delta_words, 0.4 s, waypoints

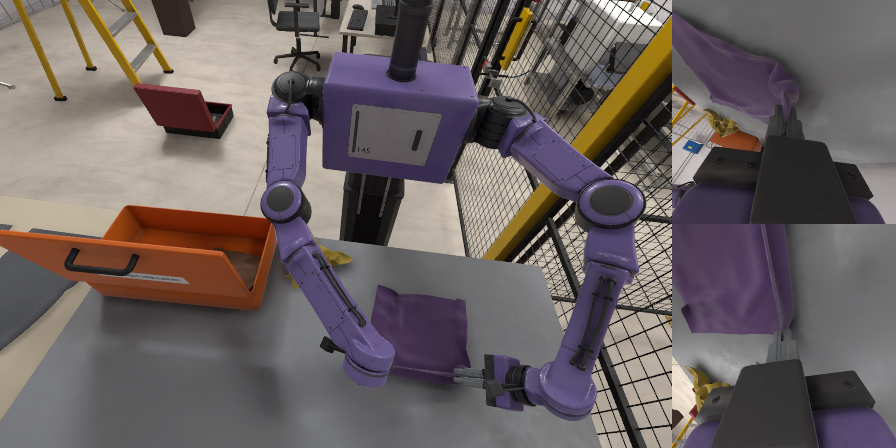R 116 756 194, 17 96 22, -13 24 -96, 2. L 320 749 164, -49 82 28, -15 24 -96, 6. Base. Camera 1657, 4 78 62, 100 -4 0

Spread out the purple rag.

R down 10 near 7 tipaway 0 close 1 L left 1 down 12 near 7 tipaway 0 close 3
